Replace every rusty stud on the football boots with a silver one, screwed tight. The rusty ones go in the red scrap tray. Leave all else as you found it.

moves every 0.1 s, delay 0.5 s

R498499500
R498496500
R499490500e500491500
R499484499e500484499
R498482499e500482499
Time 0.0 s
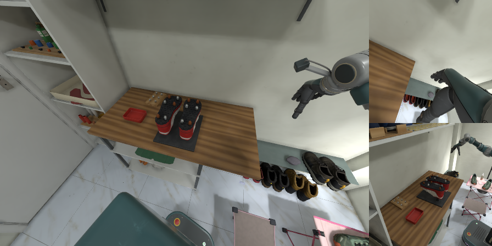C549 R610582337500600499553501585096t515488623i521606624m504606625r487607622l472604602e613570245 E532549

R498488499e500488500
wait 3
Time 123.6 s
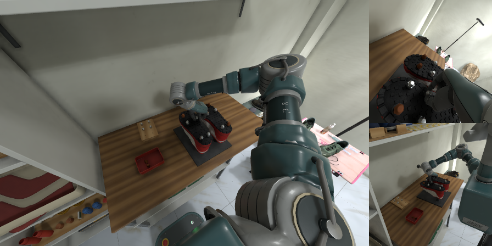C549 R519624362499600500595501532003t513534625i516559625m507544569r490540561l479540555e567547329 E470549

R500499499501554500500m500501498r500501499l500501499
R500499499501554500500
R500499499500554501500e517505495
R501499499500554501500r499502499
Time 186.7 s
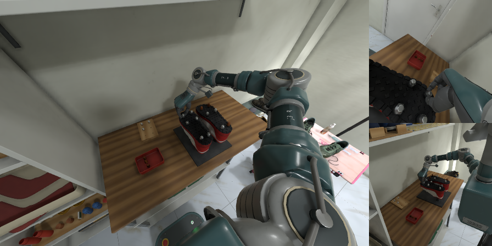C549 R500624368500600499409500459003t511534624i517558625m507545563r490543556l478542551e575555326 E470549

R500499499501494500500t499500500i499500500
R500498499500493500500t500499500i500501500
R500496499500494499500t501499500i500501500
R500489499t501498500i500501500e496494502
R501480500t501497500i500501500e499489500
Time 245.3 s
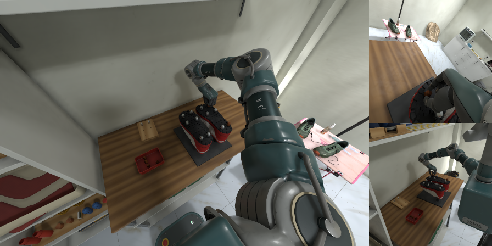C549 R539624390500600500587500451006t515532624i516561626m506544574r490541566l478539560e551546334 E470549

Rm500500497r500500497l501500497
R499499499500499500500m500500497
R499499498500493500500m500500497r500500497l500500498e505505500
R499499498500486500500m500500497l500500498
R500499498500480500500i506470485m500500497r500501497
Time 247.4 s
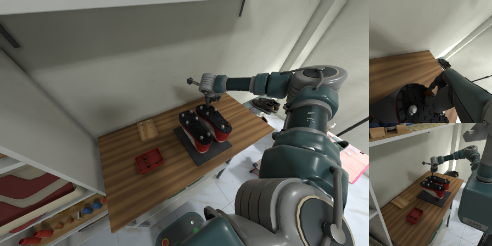C549 R539624390500600500547500588003t513534624i516559625m507545563r490543556l478541551e586549318 E470549

hold
R501500498499502500500t503522491i504477489
R501500498499503500500t501508498i501492498
R501500498500505500500t500499500i499500500
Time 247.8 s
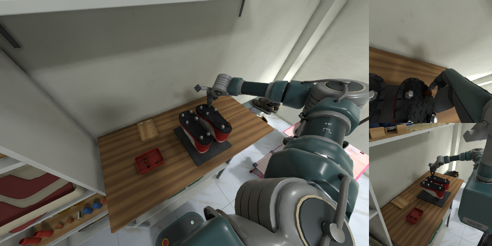C549 R539624390500600500498500600003t513534624i516559625m507545563r490543556l478542551e597553309 E470549

R500500498500510500500t500499500i498501500
R500501498500527500500t500498500i499501500
R500500498500546500500t500498500i499501499
R499499498500556500500t500494500i499504499m500500502r500499501l500499501
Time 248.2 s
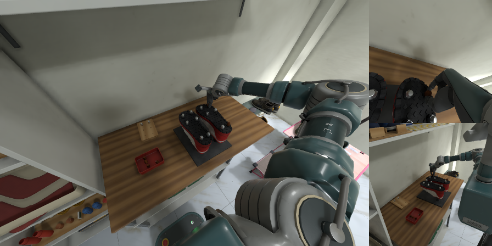C549 R539624390500600500498500600003t513534624i518559625m507545563r490543556l478542551e597554309 E470549

R498498498500558499500t501495500i499506499m500501504r500497503l500500503e454491534
R498499498500559499500i500504500m500499506r500498506l500499504
R498498499500559499500m500499503r500499504l501498506
R498499498500559499500t501499501m500498505r500500503
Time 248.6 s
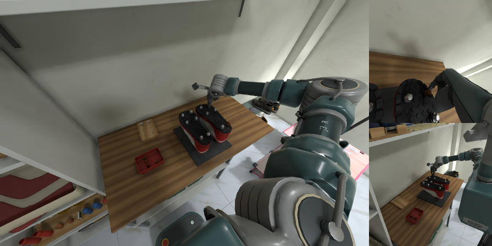C549 R539624390499600500523500597007t513532624i516563626m507545563r490543556l478542551e595553311 E470549

R498498498500558499500m500499505r500500502l500500502
R498498498500558500500m500500505r500500502l500500502
R498498499500555500500r500500502
R498499498500536500500r500500502
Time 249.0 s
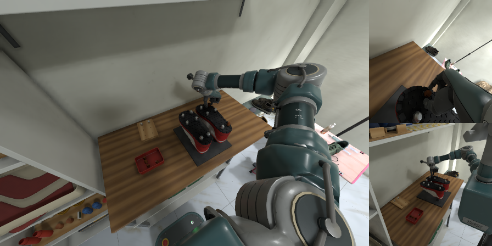C549 R539624390499600500586500550014t514527624i515567625m507544568r490540560l478541555e579550323 E470549

Rr500500502l501499501
R500499497500502500500
hold
R500499499
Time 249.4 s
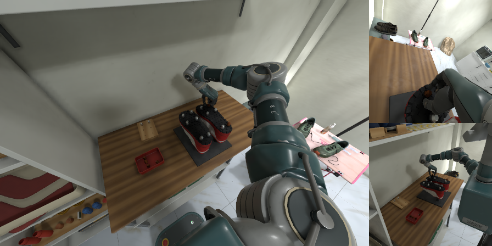C549 R539624390500600501596500472015t515526625i515567625m507543573r490540563l478540559e562553331 E470549

hold
R500499499500497500500t500507499i500496500
R501500499500493500500
R501500499500491500500t500506500i500496500
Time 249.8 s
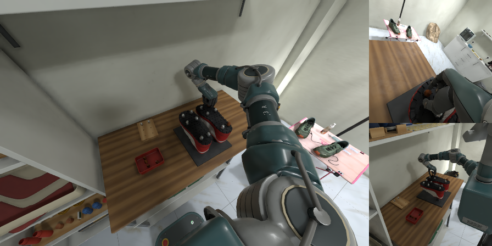C549 R539624390500600500587500451015t515526625i515567625m507544574r490540566l479539560e556555333 E470549

R501499499500493500500t500503500i500496500
R500499499500496500500t500498500i500496500
R500499499500497500500i500496500
R500500498500496500500t500503499i500498499
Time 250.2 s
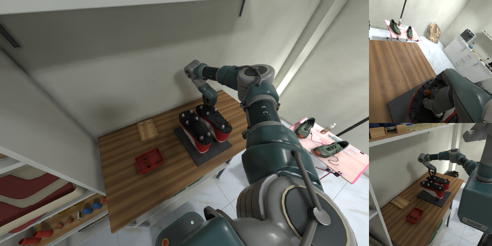C549 R539624390500600500589500454010t515529624i515565625m507544574r490540566l479539560e556555333 E470549

R499499498500493500500t501510498i501493498m500500498r500500499l500501498
R499499498501487500500t501516496i502487495m500500497r500500497l501500497
R500499498500478500500t502516495i503485495m500500497l501500497
R501499498500469500500t501515495i503484494m500500497r500500497l501500497e520492493
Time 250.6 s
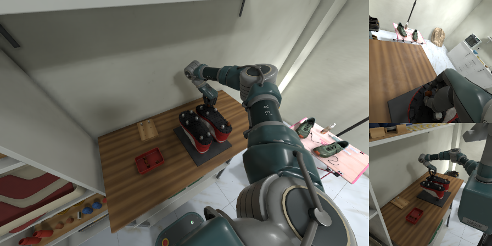C549 R539624390500600500592500462007t515531624i515561625m507544574r490540566l479539560e558555333 E470549

R501499499500460500500m500500497r500500497
R501499499500454500500m500500497r500500497l500500498
R501499499500452500500m500500497r500500497l500500498
R501499499500452500500
